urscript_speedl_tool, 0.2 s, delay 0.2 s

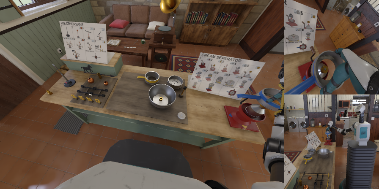R 697 423 287, -6 100 -3, 93 7 35, 96, tips 16 -23 117, 21 117 117, 4 116 121, -13 111 120, -28 109 99. Base. Camera 677, -1 80 60, 100 1 0

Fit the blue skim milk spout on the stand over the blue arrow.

speedl(in_tool([-0.019, 0.016, 0.106, -0.03, 0.08, -0.01]), a=5)
rq_move(0)
set_thumb([0.000, 0.000, 0.000])
set_index([0.000, 0.000, 0.000])
set_middle([0.000, 0.000, 0.000])
set_ring([0.000, 0.000, 0.000])
set_little([0.000, 0.000, 0.000])
set_base([0.000, 0.000, 0.00])
